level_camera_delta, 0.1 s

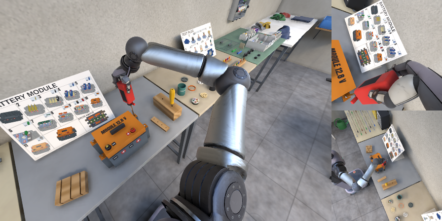R -174 353 436, 2 100 4, -91 1 42, 35, tips 22 15 104, 19 63 106, 3 61 105, -12 60 101. Base. Head -48 49. Camera 645, 0 75 66, 100 0 0

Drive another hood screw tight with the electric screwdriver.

R500487499501501501485t503541482i499475492m501488496r501496499 B500500500 E501500
